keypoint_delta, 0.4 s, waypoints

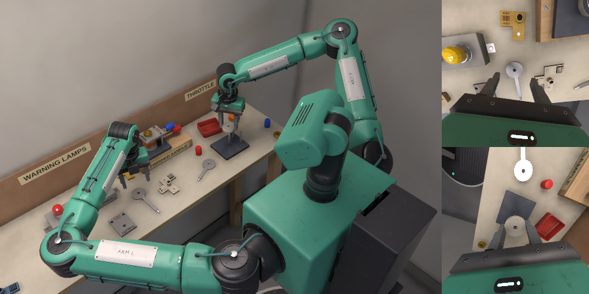R 9 930 1087, 1 100 -1, -95 1 31, 44. L -302 971 861, 0 100 0, 92 -1 40, 68. Base. Camera 1041, -1 69 72, 100 2 0

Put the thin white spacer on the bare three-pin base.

R499506501494498498513500492 L500500500 B500500500
